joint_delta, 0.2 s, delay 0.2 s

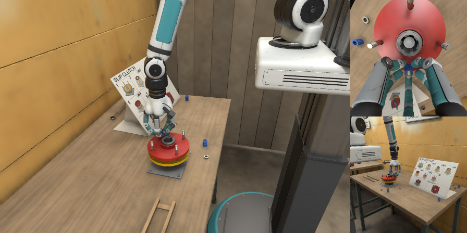R joints -24 45 115 0 20 31, 477 186 111, 0 0 -100, 99 -12 0, 31, tips 0 -23 147, 21 -7 147, 14 19 147, -14 19 147, -21 -7 147. Torso joints 893. Base. Camera 191 834 591, 28 -81 -51, -95 -30 -4

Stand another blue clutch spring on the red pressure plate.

R519435530500535480502t500500500i502500500m501501500r499501500l498499500
